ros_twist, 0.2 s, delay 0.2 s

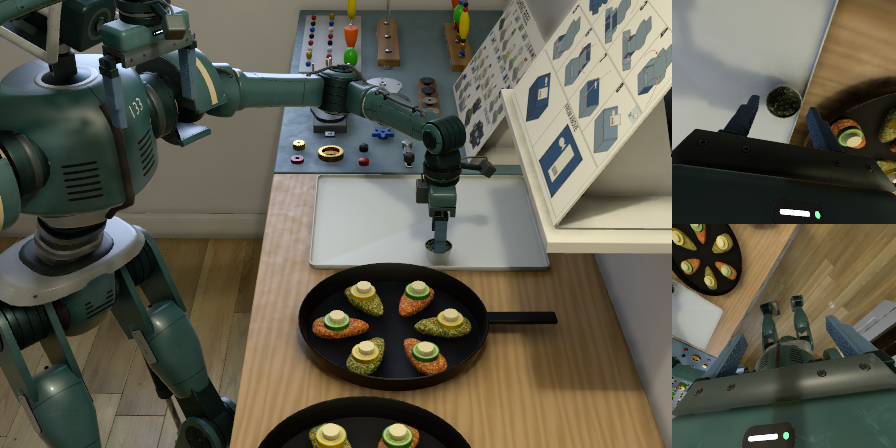R 346 -67 475, 0 0 -100, 0 -100 0, 110. L 463 455 58, 1 0 -100, 63 -77 0, 66. Base. Camera 1304 -783 1014, -56 63 -53, 75 66 -1

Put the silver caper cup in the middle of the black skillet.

right_twist: {linear: {x: 0.000, y: 0.000, z: 0.000}, angular: {x: 0.00, y: 0.00, z: 0.00}}
right_gripper: {position: 0.110}
left_twist: {linear: {x: 0.005, y: 0.000, z: -0.040}, angular: {x: 0.00, y: 0.00, z: 0.00}}
left_gripper: {position: 0.063}
cmd_vel: {linear: {x: 0.000, y: 0.000}, angular: {z: 0.00}}
